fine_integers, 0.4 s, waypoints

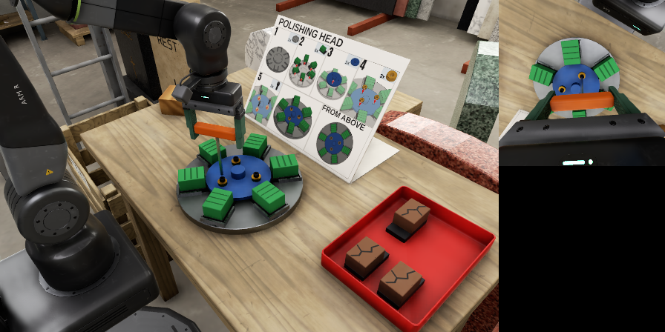R 394 -62 170, -2 0 -100, -50 87 1, 95. Base. Camera 67 -642 631, 44 63 -64, 79 -61 -6
39446,-6227,16991,8077,-30201,-41,9542,0,0,0

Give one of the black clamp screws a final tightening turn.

39426,-6244,16416,18821,-24957,31,8549,-4,4,0
